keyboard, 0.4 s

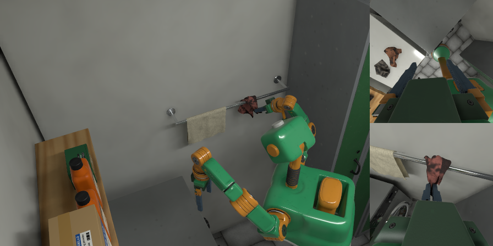R 268 1116 1374, -47 63 62, 82 6 57, 5. L -20 1078 820, 0 100 0, 41 0 91, 80. Camera 2356, -6 65 76, 100 9 0

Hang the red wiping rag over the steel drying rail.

R> f20 w7 q2 j1 x1
